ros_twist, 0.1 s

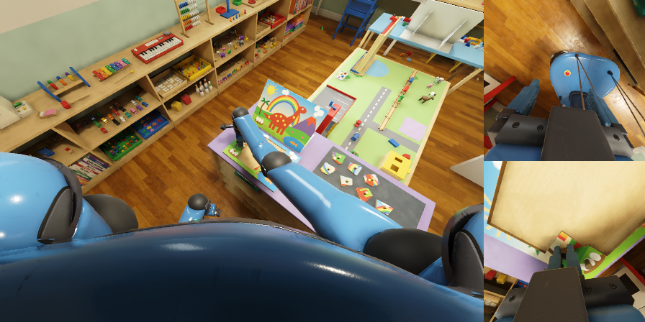R 602 68 809, 0 0 -100, -99 -17 0, 12. L 216 190 726, 0 0 -100, 0 -100 0, 94. Base. Camera 94 6 1580, 46 5 -89, 11 -99 0

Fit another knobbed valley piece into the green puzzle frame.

right_twist: {linear: {x: 0.000, y: 0.000, z: 0.000}, angular: {x: 0.00, y: 0.00, z: 0.00}}
right_gripper: {position: 0.028}
left_twist: {linear: {x: 0.000, y: 0.000, z: 0.000}, angular: {x: 0.00, y: 0.00, z: 0.00}}
left_gripper: {position: 0.094}
cmd_vel: {linear: {x: 0.000, y: 0.000}, angular: {z: 0.00}}
